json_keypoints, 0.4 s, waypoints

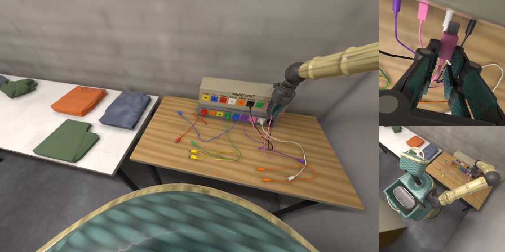R 787 -251 181, 1 0 -100, 8 -100 0, 17. Base. Camera 125 22 703, 62 19 -76, 30 -96 0
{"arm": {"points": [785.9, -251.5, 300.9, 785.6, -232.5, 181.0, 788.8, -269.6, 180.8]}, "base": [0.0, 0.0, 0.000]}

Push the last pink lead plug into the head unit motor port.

{"arm": {"points": [795.6, -250.3, 299.5, 796.0, -239.8, 179.5, 797.7, -259.7, 179.4]}}
